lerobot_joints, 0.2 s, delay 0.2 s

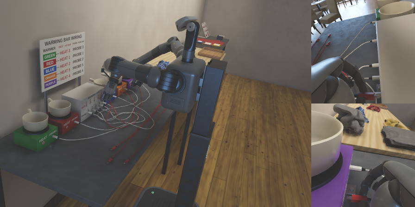R joints 84 78 -121 80 -113 57 -28, 549 -536 29, 39 -6 -92, -30 -95 -7, 0, tips 16 34 108, 25 55 109, 6 45 63, -14 43 56. L joints 93 12 -98 56 -92 99 1, 553 -22 92, 34 1 -94, 39 -91 13, 0, tips 14 -35 107, 25 -55 109, 6 -45 63, -14 -43 56. Torso joints 699. Base. Camera -207 1378 827, 25 -88 -41, -93 -33 13
{"right_j1.pos": 84.4, "right_j2.pos": 78.2, "right_j3.pos": -121.1, "right_j4.pos": 80.0, "right_j5.pos": -113.2, "right_j6.pos": 56.7, "right_j7.pos": -28.4, "right_grip.pos": 0, "right_thumb_x.pos": 16.4, "right_thumb_y.pos": 33.8, "right_thumb_z.pos": 107.7, "right_index_x.pos": 24.7, "right_index_y.pos": 55.1, "right_index_z.pos": 109.2, "right_middle_x.pos": 5.6, "right_middle_y.pos": 44.9, "right_middle_z.pos": 63.0, "right_ring_x.pos": -13.6, "right_ring_y.pos": 43.1, "right_ring_z.pos": 56.0, "left_j1.pos": 93.5, "left_j2.pos": 12.0, "left_j3.pos": -97.9, "left_j4.pos": 56.0, "left_j5.pos": -92.4, "left_j6.pos": 98.9, "left_j7.pos": 1.3, "left_grip.pos": 0, "left_thumb_x.pos": 13.6, "left_thumb_y.pos": -35.3, "left_thumb_z.pos": 107.2, "left_index_x.pos": 24.7, "left_index_y.pos": -55.1, "left_index_z.pos": 109.5, "left_middle_x.pos": 5.6, "left_middle_y.pos": -44.9, "left_middle_z.pos": 62.8, "left_ring_x.pos": -13.6, "left_ring_y.pos": -42.7, "left_ring_z.pos": 56.1, "t1.pos": 698.5, "forward.pos": 0.0, "left.pos": 0.0, "turn_left.pos": 0.0}

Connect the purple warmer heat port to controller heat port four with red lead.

{"right_j1.pos": 84.1, "right_j2.pos": 78.0, "right_j3.pos": -120.8, "right_j4.pos": 78.9, "right_j5.pos": -112.3, "right_j6.pos": 56.1, "right_j7.pos": -30.1, "right_grip.pos": 0, "right_thumb_x.pos": 20.0, "right_thumb_y.pos": 45.8, "right_thumb_z.pos": 102.5, "right_index_x.pos": 23.7, "right_index_y.pos": 43.1, "right_index_z.pos": 101.2, "right_middle_x.pos": 5.6, "right_middle_y.pos": 44.9, "right_middle_z.pos": 62.9, "right_ring_x.pos": -13.6, "right_ring_y.pos": 43.1, "right_ring_z.pos": 55.9, "left_j1.pos": 92.8, "left_j2.pos": 10.3, "left_j3.pos": -97.4, "left_j4.pos": 51.4, "left_j5.pos": -90.8, "left_j6.pos": 100.9, "left_j7.pos": 0.9, "left_grip.pos": 0, "left_thumb_x.pos": 18.1, "left_thumb_y.pos": -47.1, "left_thumb_z.pos": 101.3, "left_index_x.pos": 23.7, "left_index_y.pos": -44.1, "left_index_z.pos": 102.4, "left_middle_x.pos": 5.6, "left_middle_y.pos": -44.8, "left_middle_z.pos": 62.9, "left_ring_x.pos": -13.6, "left_ring_y.pos": -42.6, "left_ring_z.pos": 56.1, "t1.pos": 698.5, "forward.pos": 0.0, "left.pos": 0.0, "turn_left.pos": 0.0}
